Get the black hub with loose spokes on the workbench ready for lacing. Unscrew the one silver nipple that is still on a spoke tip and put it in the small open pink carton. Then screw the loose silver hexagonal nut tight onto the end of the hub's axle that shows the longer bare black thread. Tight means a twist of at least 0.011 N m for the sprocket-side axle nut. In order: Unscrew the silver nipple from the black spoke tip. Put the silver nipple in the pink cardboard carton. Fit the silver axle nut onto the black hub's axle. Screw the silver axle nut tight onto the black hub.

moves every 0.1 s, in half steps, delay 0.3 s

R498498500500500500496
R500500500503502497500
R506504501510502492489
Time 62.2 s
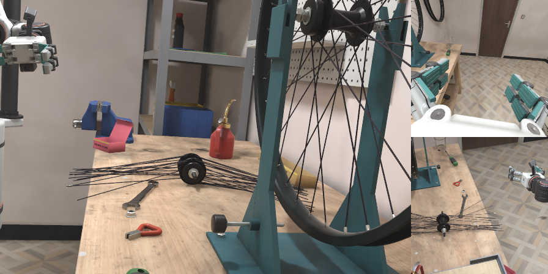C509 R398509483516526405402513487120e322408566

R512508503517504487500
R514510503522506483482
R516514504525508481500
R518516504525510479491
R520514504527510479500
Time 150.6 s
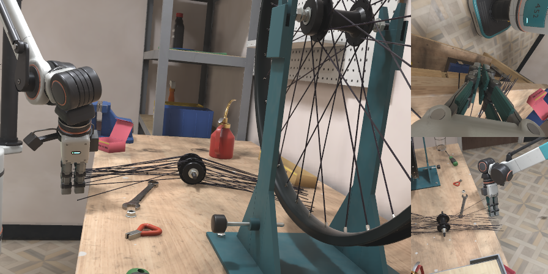C509 R432572487488588547466452581005e369451523

R498496502463508490500
R497496505440514482500
R496496507421518476500
R497498505412518474500
R497498505408520473500
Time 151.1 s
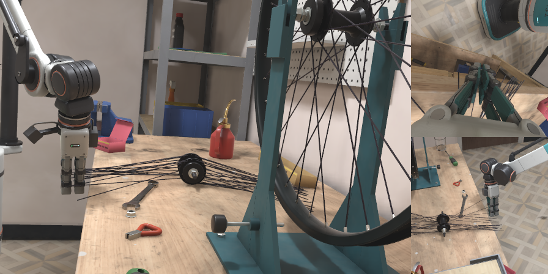C509 R432572486492593536467464587005e365447528

R499498504419518476500
R499498504439512480500
R500496500462508487510
R498496502483502494507
R498498502496500499500
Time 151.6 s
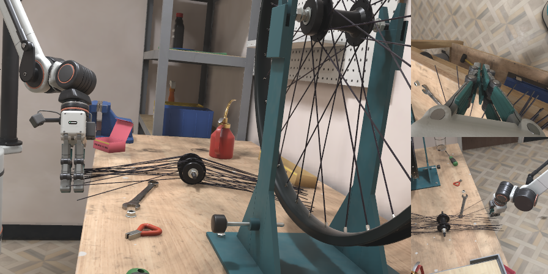C509 R431572488514588454486548587005e352436550

hold
R496498499516498504500
R497498497544490512500
R499498496567484519500
R501496496581482524500
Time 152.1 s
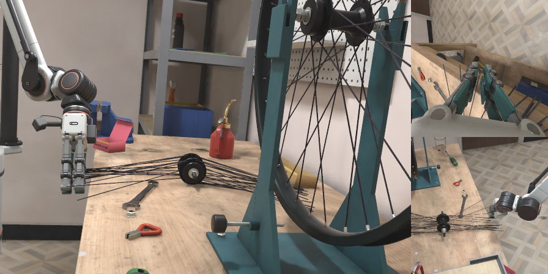C509 R432572488516582444489557581013e355436552

R501496496588480526500
R501498496589480524500
R499498496578482520500
R498496498556488515500
R498496500533492509500
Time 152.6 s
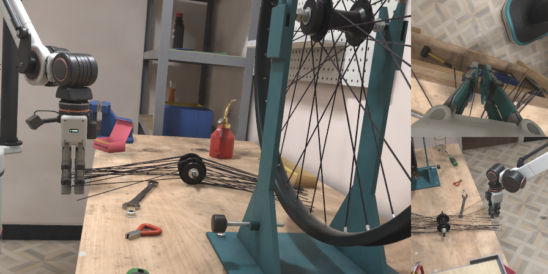C509 R432572487500599512470489595013e357439540

R498498502515496505500
hold
hold
hold
R500498502498500500487
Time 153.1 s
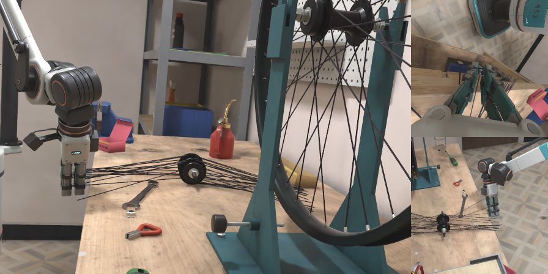C509 R432572486488587547466452581013e369451523

hold
hold
hold
hold
hold
R498498500487502495500
